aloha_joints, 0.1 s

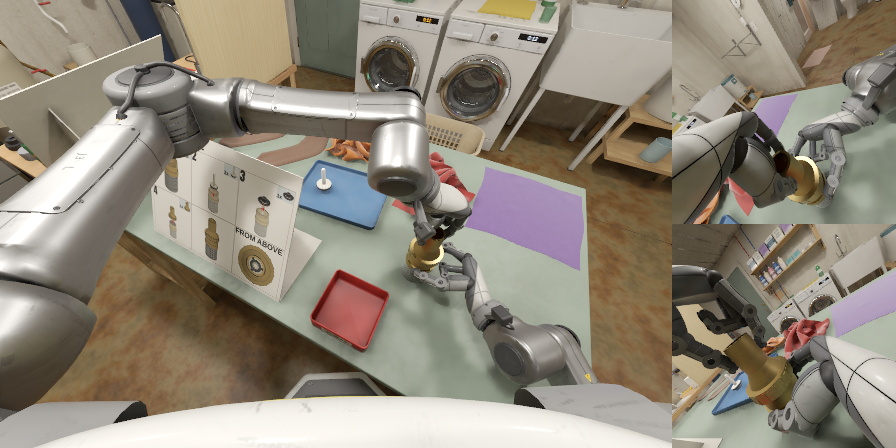R joints -32 32 -1 132 -137 20 -116, 403 -205 77, 53 79 -31, 83 -55 0, 56, tips 13 18 134, 25 90 138, 7 92 135, -11 46 61. L joints 86 20 -74 104 -111 56 -149, 407 -203 160, 0 0 -100, -28 96 0, 15, tips 15 -29 133, 18 -74 135, 7 -48 68, -11 -46 60. Torso joints 703. Camera 127 -6 592, 59 -1 -80, -3 -100 0
[1.505, 0.354, -1.292, 1.810, -1.946, 0.979, -2.592, 0.15, 0.015, -0.029, 0.133, 0.018, -0.074, 0.135, 0.007, -0.048, 0.068, -0.011, -0.046, 0.060, -0.558, 0.562, -0.020, 2.306, -2.387, 0.348, -2.020, 0.54, 0.013, 0.018, 0.134, 0.025, 0.090, 0.138, 0.007, 0.092, 0.135, -0.011, 0.046, 0.061, 0.703]

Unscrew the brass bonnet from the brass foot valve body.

[1.502, 0.383, -1.290, 1.832, -1.950, 0.987, -2.572, 0.01, 0.016, -0.070, 0.114, 0.024, -0.027, 0.111, 0.007, -0.048, 0.068, -0.011, -0.046, 0.060, -0.519, 0.565, -0.040, 2.294, -2.385, 0.366, -2.021, 0.40, 0.017, 0.063, 0.118, 0.024, 0.081, 0.138, 0.006, 0.060, 0.126, -0.011, 0.046, 0.061, 0.703]
